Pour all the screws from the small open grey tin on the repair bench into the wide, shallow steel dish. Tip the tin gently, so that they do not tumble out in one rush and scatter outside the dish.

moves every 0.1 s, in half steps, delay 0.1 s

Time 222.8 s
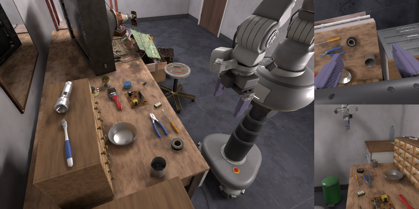C544 R561598353500600500536500407094e613488395

hold
R500502500
R500508500e500510500
R500518500e500520500
R502530500e502530500
R502538500e500540500
R500548500e500548500
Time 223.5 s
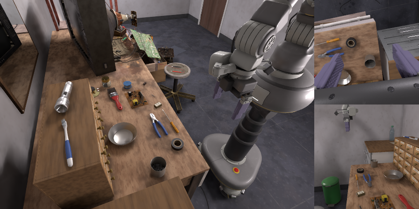C544 R561603353500600500536500407094e613493395

R500558502e498554498
R500560502e495556497
R502558500e498554498
R500554500e498552500
R500552500e500552500
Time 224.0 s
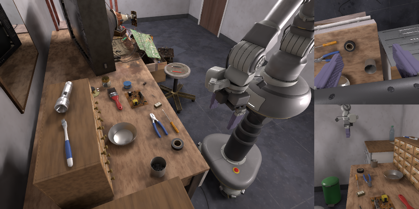C544 R561616353500600500536500407094e613505395

R500550500e500552500
R500550500e500552500
R500548500e502550500
R500550500e500550500
R500548500e500550500
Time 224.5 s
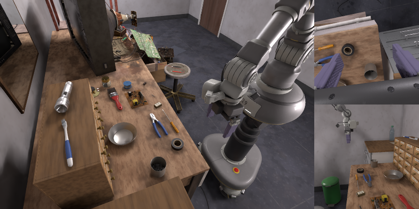C544 R561627353500600500536500407094e613517395

R502550500e500550500
R500548502e500550500
R500550502e500550500
R500548500e500550500
R500550500e500550500
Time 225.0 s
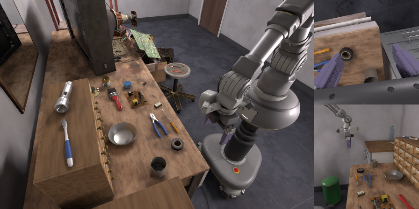C544 R561639353500600500536500407094e613528395

R502548500e500550500
R500548500e500550500
R500548500e500550500
R500548500e500550500
R500548500e500550500
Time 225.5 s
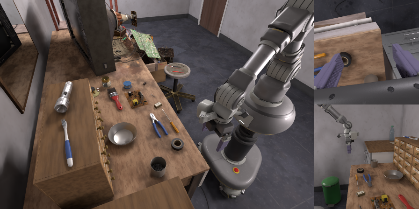C544 R561650353500600500536500407094e613539395

R502548500e500550500
R500550500e500550500
R500548502e500550500
R500544502e502548502
R502534500e505542503
